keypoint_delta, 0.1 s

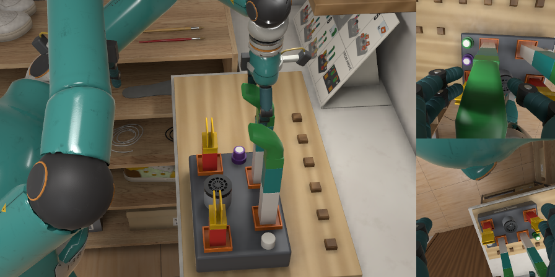R -180 629 699, 0 100 0, 14 0 99, 126, tips 0 -75 146, 12 74 147, -12 74 147. L 100 747 831, 1 100 5, 7 5 -100, 53, tips 0 35 145, 12 -35 147, -12 -35 147. Base. Camera 1030, 0 71 71, 100 0 0

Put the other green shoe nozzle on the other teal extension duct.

R500500500 L470491498500500495499500504t500501500i500500500m500500500
